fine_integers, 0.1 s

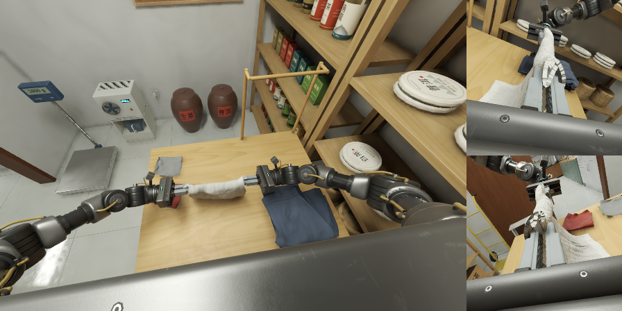R 430 -92 999, 0 100 0, 98 0 -19, 6. L 431 110 1000, 0 -100 0, -98 0 19, 7. Base. Head -9 54. Camera 122 -11 1623, 58 -9 -81, -15 -99 0
43044,-9186,99907,-12916,-10644,-10715,638,43058,11042,99971,12968,-10678,10696,687,0,0,0,-1489,9490

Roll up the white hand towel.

43691,-8778,99913,-13701,-9278,-9269,370,43800,11546,99944,13681,-9291,9292,467,1,0,0,-1507,9486
